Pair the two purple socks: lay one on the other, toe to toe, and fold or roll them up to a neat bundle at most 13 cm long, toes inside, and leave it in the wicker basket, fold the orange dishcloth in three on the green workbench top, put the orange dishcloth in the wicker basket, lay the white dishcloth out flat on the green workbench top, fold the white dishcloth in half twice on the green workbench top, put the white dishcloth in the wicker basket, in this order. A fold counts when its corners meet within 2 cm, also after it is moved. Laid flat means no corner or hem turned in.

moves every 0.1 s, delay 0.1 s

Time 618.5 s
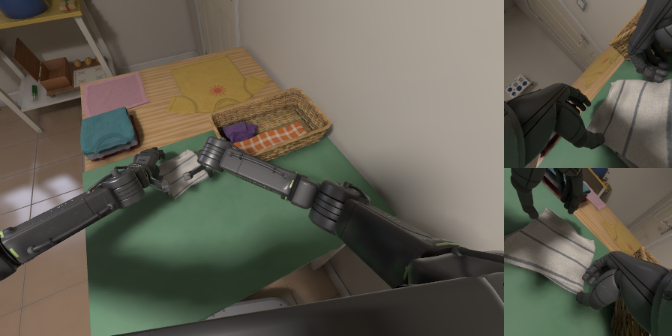C555 R466646348501600498455502589021t512522604i518556605m503556605r489557602l477558592e544600294 L431639347498594534508534406051t513493604i518429605m503429605r489429603l477427592e388585251 E492555

L500510511500495501500
L498506508
L497502507
L495500506500499500500
Ri500503501 L495500506
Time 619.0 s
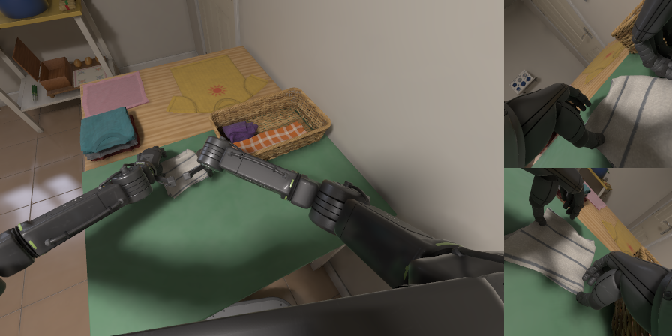C555 R465645348501600498455502589021t512522604i518556605m503556605r489557602l477558592e544600294 L429642351495594533512534407051t513493604i518429605m503429605r489429603l477427592e391588255 E492555

L495500505
L495500505
L495499506t500499500
Ri501503501 L495499506
L496499504
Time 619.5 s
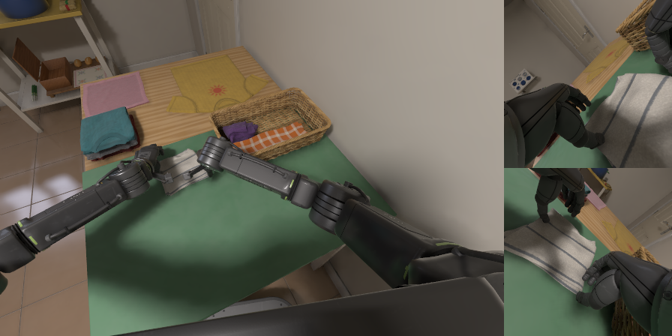C555 R465645348501600498455502589021t512522604i517556605m503556605r489557602l477558592e544600294 L427642353496594533513534407051t513493604i518429605m503429605r489429603l477427592e392587256 E492555

hold
hold
hold
L503498502494502500500
L505496504487504499500
L507497507481505498500
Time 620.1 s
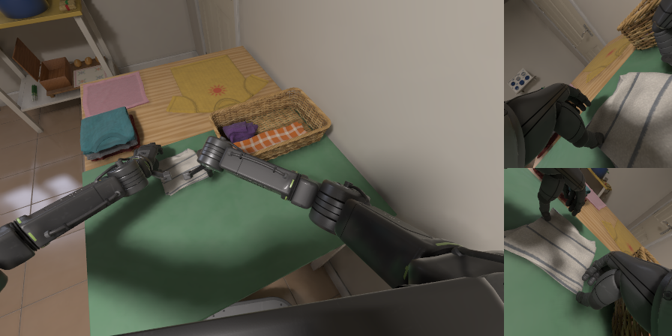C555 R465645348501600498455502589021t512522604i518556606m503556605r489557602l477558592e544600294 L426642354496595530512531406051t513492604i518429605m503429605r489429603l477427592e392587257 E492555

L507499508479506498500
L508502508479506499500
L507504507480506499500
L506507504483504499500
L504509501487502499500e512494518
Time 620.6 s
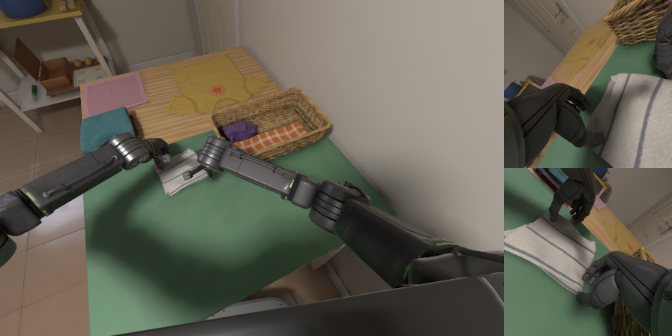C555 R465645348501600498455502589021t512522604i518556606m503556605r489557602l477558592e544600294 L429643357499600502504502400051t513492604i518429605m503429605r489429603l477427592e394580268 E492555

Ri500504500 Le507496511
L501503499
hold
Ri500504501
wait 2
L500500500t500494500i500506500m500505500r500505500l500503500
L499500501499501500500
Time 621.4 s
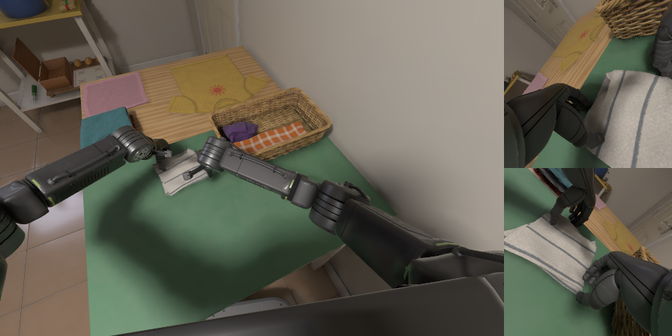C555 R465645348501600498455502589021t512522604i517556605m503556605r489557602l477558592e544600294 L430645357500600493503493400051t513492604i518429605m503429605r489429603l477427592e397578272 E492555

L498500501m500505500r500505500l500503499
L497499501t500497500m500501500r500505500l500506499
L497499501499500500500t500492500i500503500m500502500r500505500l500507500
Ri500503502 L497499501t500491499i500504500
L499500501499500500500t500492499i500504500m500503500r500503499l500503500
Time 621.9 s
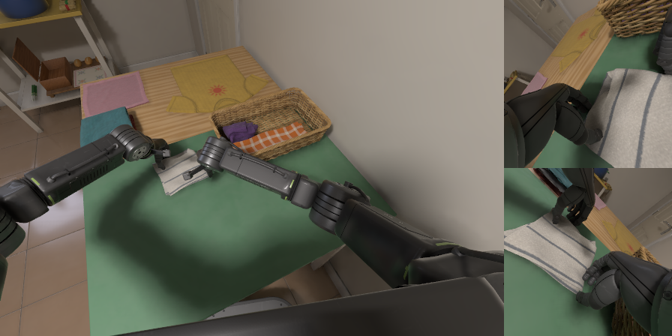C555 R465645348501600498455502589021t512522604i517556605m503556605r489557602l477558592e544600294 L429645357500600492503492400038t513485604i518435605m503434605r489437603l477435592e397578272 E492555

Lt500495499i500504500m500503500r500504500l500504500
Ri501504501 Lt500499500m500503500r500504500l500504500
Lr500504500
Ri501504500 Lt500501501m500502500l500503500
Lr500502500
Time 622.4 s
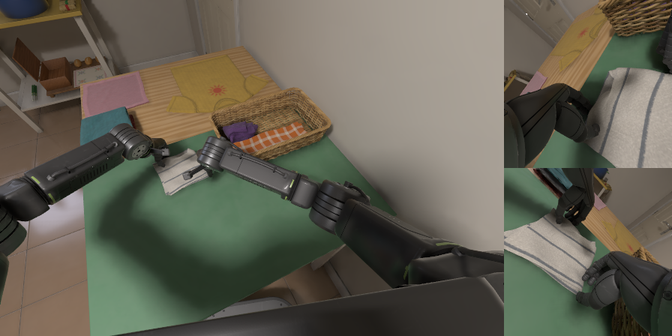C555 R465645348501600498455502589021t512522604i518556606m503556605r489557602l477558592e544600294 L428645357500600491503491400026t513478604i518441605m503438605r489443602l477441592e397578273 E492555

R502498499t500495500i501510500m500505500r500505500l500505500 L501495500t500502500l500501500
R502488500t500490500i500517500m500511500r500510500l500510500 L501487499t500505500i500497500m500498500r500496500l500496500
R498476504500496500500i500517499 L500479499t500508500i500494500m500495500r500491500l500491500
R489465511500489502500i500507499 L500474498t500508500i500493500m500494500r500490500l500490500
R479464519500483503500i500498500 L500474498501500499500r500493500
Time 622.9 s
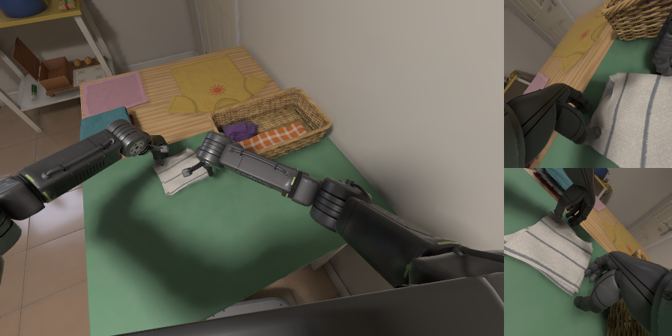C555 R465641348501600497453503588042t512514604i518572605m503566605r489566602l476567592e544599294 L428641357500600491503491400034t513484604i518437605m503436605r489438602l477436592e397576272 E492555

R470469526499479504500i500495500 L501475498502501498500
R465478529498480504500i499496500l500501500e464461520 L501478498503501496500
R465486529498482503500e457455517 L501481498504501495500l500499500
R469491527498486502500i500499500e452453511 L502484497504501495500
R474493524498488502500e446453501 L502486497504501496500
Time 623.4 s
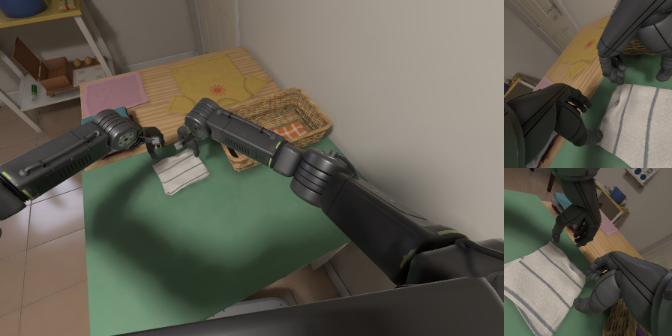C555 R452631359498600494430503572042t512512604i517567605m503567605r489567602l476569592e534586302 L428632357504600495501495400042t513488604i518433605m503433605r489433602l477431592e393573270 E492555

R482495517499492502500e451462496 L503490498503501497500
R491496509 L502494498502501498500
R498498503
hold
hold
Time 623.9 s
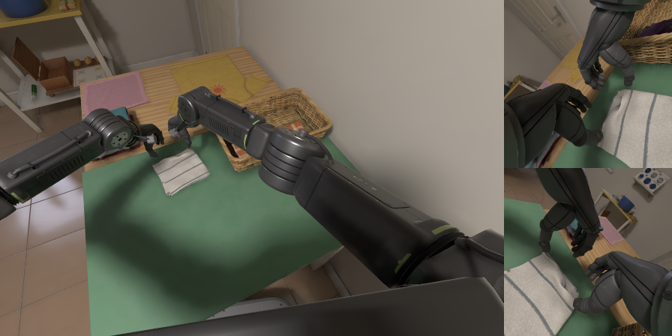C555 R446630365497600492424503565042t512512604i518567605m503567605r489567602l476569592e518572302 L429629357508600498500498400042t513488604i518433605m503433605r489433602l477431592e391572268 E492555

hold
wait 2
R502498497
R503498496
hold
hold
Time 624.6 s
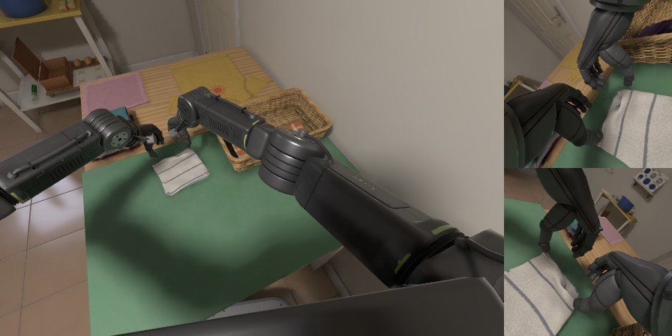C555 R446630365497600492424503565042t512512604i518567605m503567605r489567602l476569592e518572302 L429629356508600498500498400042t513488604i518433605m503433605r489433602l477431592e391572268 E492555

hold
hold
R502500498 L501501499
R502507498e498507499 L501507499e501508502
R502516498e498516499 L501516499e501516502
R502523498e498523499 L501524499e501524502
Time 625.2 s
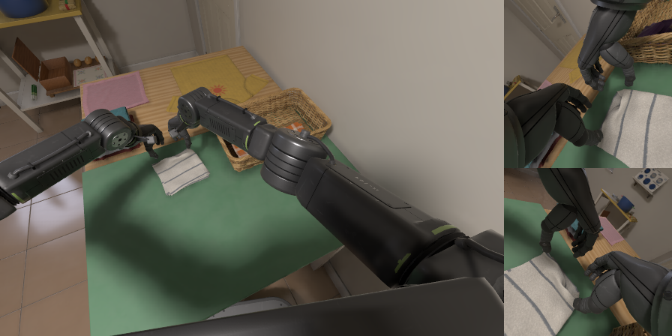C555 R446630365497600492424503565042t512512604i518567605m503567605r489567602l476569592e519573302 L429630357508600498500498400042t513488604i518433605m503433605r489433602l477431592e391572268 E492555

R502524499e498524500 L501525500e501526502
R502519499e498521500 L501520500e501522502
R502510498
hold
hold
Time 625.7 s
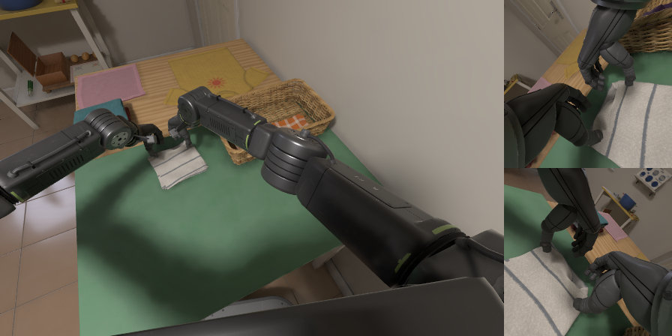C555 R446630365497600492424503565042t512512604i518567605m503567605r489567602l476569592e519573302 L429629357508600498500498400042t513488604i518433605m503433605r489433602l477431592e391572268 E492555

hold
hold
L501500499
hold
hold
R502500498e497494502 L501501499
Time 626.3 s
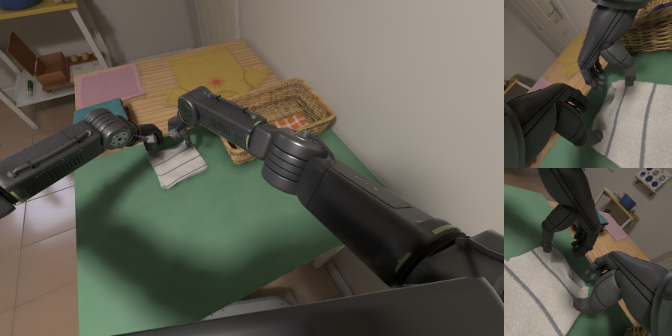C555 R446630365497600492424503565042t512512604i518567605m503567605r489567602l476569592e519573302 L429629357508600498500498400042t513488604i518433605m503433605r489433602l477431592e391572268 E492555

R501507498e490493499 L502508499499500500500
R501515498500499499500e479491491 L502516499
R501519495499499499500e472493487 L502519499498500501500
R502515496e474493485 L501517499
R503507498501500500500e483496491 L501511499
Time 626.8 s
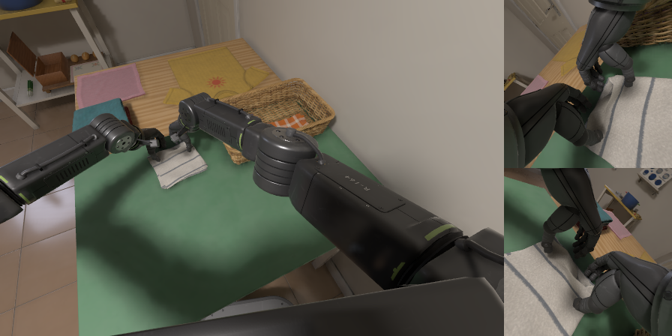C555 R445635364498600491423504564042t512512604i518567605m503567605r489567602l476569592e514571301 L429634357508600496500496400042t513488604i518433605m503433605r489433602l477431592e392573268 E492555

hold
hold
L501502499t500501501
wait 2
Rt499505500i500495500m500495500r500495500l500496500 L501502498t500495500i500505500m500504500r500505500l500504500
R504502497 L501502497
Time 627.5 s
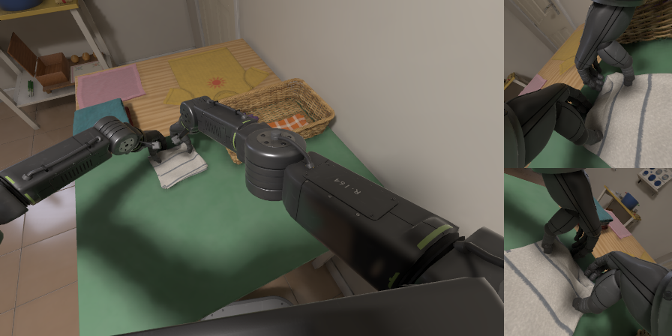C555 R446636365498600493423503564042t513512604i518567605m503566605r489567602l476569592e510569299 L429636357507600496500496400042t513488605i518433605m503433605r489433602l477431592e393574270 E492555

R505502496i500495500r500495500l500496500 L501502496m500505500r500505500l500504500
R505502496t499504500i500495500m500496500r500494500l501496500 L501502496t500495500i500504500m500504500r500505500l500504500
R506502496t499504500m500496500r500494500l501496500 L501502496i500504500m500504500r500506500l500504500
R505502496t499504500i500496500m500496500r500494500l500496500 L501503496t500496500i500504500m500504500r500506500l500504500
R505502496i500496500m500496500r500494500l500496500 L500503495t501496500i500504500m500504500r500506500l500504500
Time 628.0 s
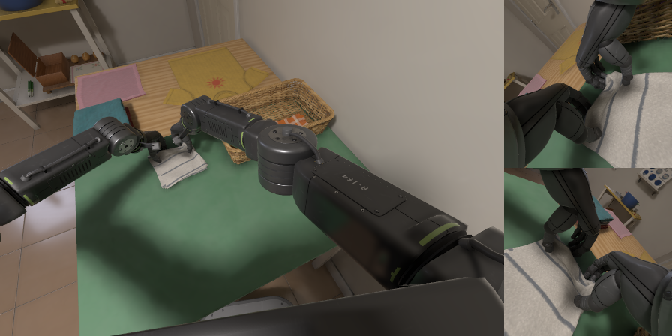C555 R446636364498600493423503564030t514517604i518560605m503560605r489558602l477562592e515570302 L429636356507600496500496400031t512483604i518440605m503440605r489441602l477437592e392574269 E492555

R504502496t499503500i500496500m500496500r500494500l500496500 L501503495t501496500i500504500m500504500r500506500l500505500
R505502496t499503500i500495500m500496500r500494500l500495500 L501503495t501496500i500504500m500504500r500506500l500505500
R505502496t499503500i500495500m500495500r500494500l500495500 L501503496t500496500i500504500m500505500r500506500l500505500
R505502496i500495500m500495500r500494500l500495500 L500503496t501496500i500504500m500505500r500506500l500506500
R505503496t500503501i499494500m500495500r500494500l500494500 L500503495t501496500i500504500m500505500r500506500l500506500
